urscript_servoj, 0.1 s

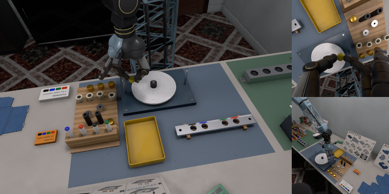R joints -1 40 -42 122 48 35 52, 515 -298 144, 1 -1 -100, -61 -80 1, 16, tips 0 -21 175, 30 108 170, 0 18 177, -30 108 170. Torso joints 602. Base. Camera 1010 -391 620, -62 18 -77, 34 94 -6
servoj([-0.0239, 0.6973, -0.7338, 2.1327, 0.8312, 0.6086, 0.9131])
rq_move(228)
set_thumb([0.000, -0.021, 0.175])
set_index([0.030, 0.108, 0.170])
set_middle([0.000, 0.018, 0.177])
set_ring([-0.030, 0.108, 0.170])
set_torso([0.602])
set_base([0.000, 0.000, 0.0000])

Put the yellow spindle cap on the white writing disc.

servoj([-0.0854, 0.6827, -0.7028, 2.2137, 0.8786, 0.5459, 0.9600])
rq_move(253)
set_thumb([0.000, -0.012, 0.172])
set_middle([0.000, 0.006, 0.173])
set_base([0.000, 0.000, 0.0001])
